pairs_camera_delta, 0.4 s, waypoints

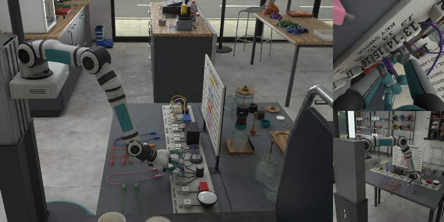R 72 267 1651, 85 44 28, 52 -77 -37, 38, tips 0 28 100, 18 -5 147, 16 21 108, -16 21 108, -18 -6 146. Base. Camera 1022, 2 -90 -44

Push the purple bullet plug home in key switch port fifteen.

position x=+0 y=-14 z=-7 rotation rx=+0.1 ry=-0.2 rz=-0.5 grip=+1 thumb thumb_x=+0 thumb_y=+0 thumb_z=+1 index index_x=-1 index_y=+0 index_z=-1 middle middle_x=+0 middle_y=+0 middle_z=+0 ring ring_x=+0 ring_y=+0 ring_z=+0 little little_x=+0 little_y=+0 little_z=+0 | base forward=+0 left=+0 turn_left=+0.0
